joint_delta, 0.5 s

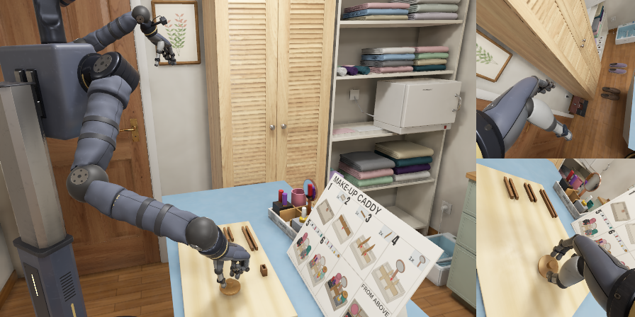R joints -43 14 70 76 -96 66 99, 20 -614 47, 0 0 -100, 99 -15 0, 32, tips 15 23 124, 24 70 125, 6 71 125, -10 40 66, -21 39 59. L joints 103 20 -71 87 67 -98 62, 590 41 577, 0 0 -100, -100 0 0, 96, tips 15 12 123, 21 -106 124, 4 -106 125, -13 -107 122, -28 -104 102. Torso joints 917. Base. Camera -603 -1008 632, 82 47 -32, 49 -87 -3

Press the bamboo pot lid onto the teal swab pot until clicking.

R509503494480500493485488t500506500i500493500m500493500r500500500l500500500 B500500500
